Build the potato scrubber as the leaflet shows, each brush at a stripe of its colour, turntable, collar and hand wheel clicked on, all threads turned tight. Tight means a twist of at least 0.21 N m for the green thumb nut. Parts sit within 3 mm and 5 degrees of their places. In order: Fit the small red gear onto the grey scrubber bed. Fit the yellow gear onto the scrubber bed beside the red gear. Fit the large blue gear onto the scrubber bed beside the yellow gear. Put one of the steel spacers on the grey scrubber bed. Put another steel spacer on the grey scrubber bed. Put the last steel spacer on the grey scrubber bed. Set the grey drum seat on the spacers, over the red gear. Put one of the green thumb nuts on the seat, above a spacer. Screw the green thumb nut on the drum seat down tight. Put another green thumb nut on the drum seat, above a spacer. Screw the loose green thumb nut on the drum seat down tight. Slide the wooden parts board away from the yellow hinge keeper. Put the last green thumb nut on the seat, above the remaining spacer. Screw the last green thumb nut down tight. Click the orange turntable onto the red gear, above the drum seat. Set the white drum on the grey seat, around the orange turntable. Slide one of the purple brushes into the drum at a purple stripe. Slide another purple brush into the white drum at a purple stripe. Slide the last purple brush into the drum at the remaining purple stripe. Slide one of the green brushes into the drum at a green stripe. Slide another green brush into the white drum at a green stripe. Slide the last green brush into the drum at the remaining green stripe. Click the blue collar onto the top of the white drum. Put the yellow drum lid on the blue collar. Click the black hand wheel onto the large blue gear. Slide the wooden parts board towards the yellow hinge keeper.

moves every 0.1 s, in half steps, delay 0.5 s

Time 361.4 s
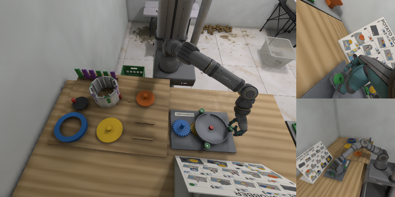C560 R609683308484599499512500401028t509510604i512564605m505537562e549624379

R484504472t497512499
R478502478t495510499
R472502486t493506499
R470500494t492502499
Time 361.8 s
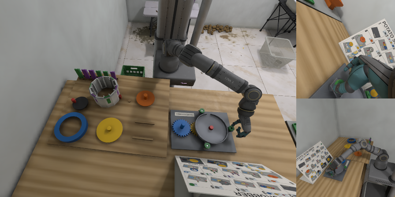C560 R612683305485599499512501401031t515507605i512564605m505537562e551626379

R468494504t495497500
R466490514t499494501
R470490522t500493501
R480492530
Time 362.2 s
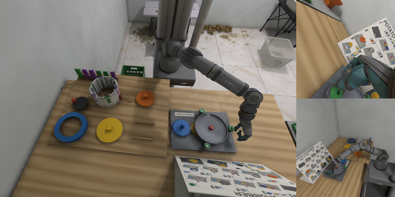C560 R611684301485599499511500401017t518521604i512564605m505537562e552628377

R496496536t501496500
R508500534e492488508
R520504526
R526506514
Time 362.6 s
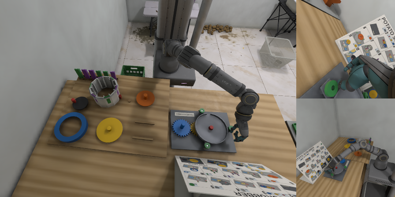C560 R606683302485599498511500401019t512519604i512564605m505537562e547624379

R528506502
R528502496
R522500488t503503501
R518500482
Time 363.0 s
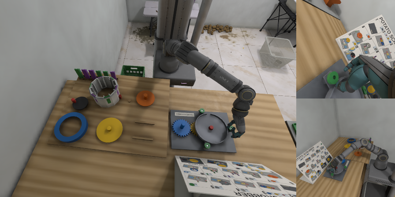C560 R605683307485599498512500401023t512514604i512564605m505537562e546622380

R512500476t504507500
R506500472t504510500
R500502468t502512499
R492502468t500513499
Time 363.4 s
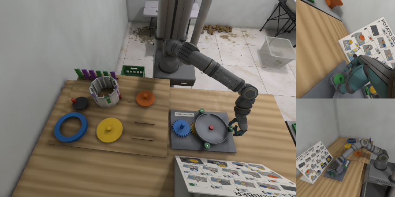C560 R609684308484599499512500401027t510511604i512564605m505537562e548623380

R484502472t497513499
R476502478t495510499
R472500486t493506499
R468500494t492502499
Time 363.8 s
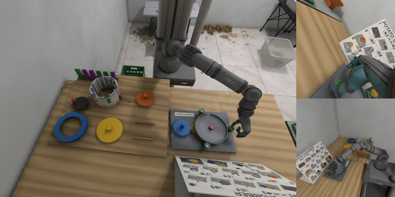C560 R612684305484599499512501401031t515507605i512564605m505537562e551626379

R468494504t496497500
R468488514t499493501
R472488522t501493501
R482490530
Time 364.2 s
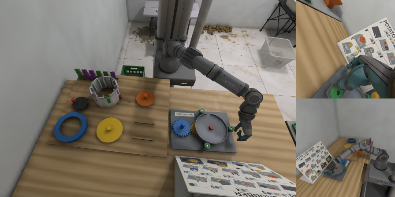C560 R611684301485599499511500401018t519520604i512564605m505537562e552628378

R496498536
R506500536e490486508
R518504534
R522508528
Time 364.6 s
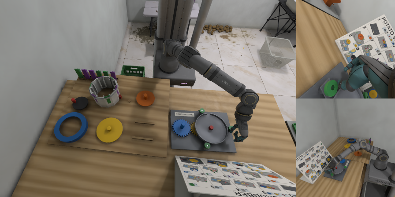C560 R606683301485599498511500401020t511518604i512564605m505537562e547624379

R518508520
hold
hold
hold
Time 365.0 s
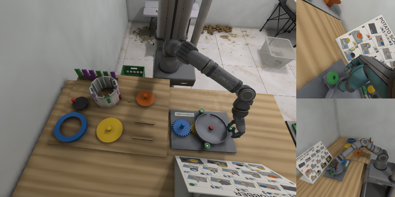C560 R605683307485599498512500401023t512515604i512564605m505537562e545621380

hold
R506498490
R514496480
R520496474
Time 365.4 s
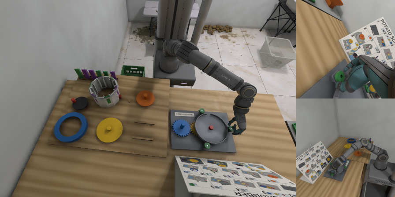C560 R608684310484599498511500401023t512515604i512564605m505537562e546622380

R518496472
R512498472
R506498470t501507500
R498500468t501510500
R492502468t499512499
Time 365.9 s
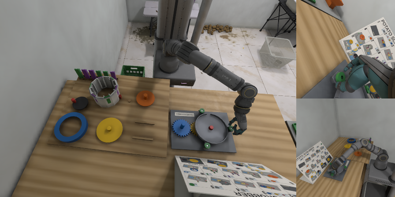C560 R610684308484599499511500401025t512513605i512564605m505537562e549623380

R484502472t497514499
R476502478t494512498
R470500486t492509499
R468498494t491504499
